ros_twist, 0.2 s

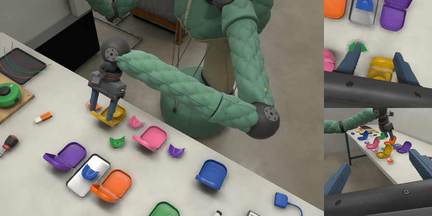R 636 -6 245, -3 100 -7, 95 5 29, 110. L 714 523 132, 42 27 -87, 54 -84 0, 60. Camera 754 1113 867, -24 -57 -79, -92 39 1

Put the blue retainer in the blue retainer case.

right_twist: {linear: {x: 0.000, y: 0.000, z: 0.000}, angular: {x: 0.00, y: 0.00, z: 0.00}}
right_gripper: {position: 0.110}
left_twist: {linear: {x: 0.134, y: 0.188, z: 0.000}, angular: {x: 0.11, y: -0.14, z: 0.01}}
left_gripper: {position: 0.060}
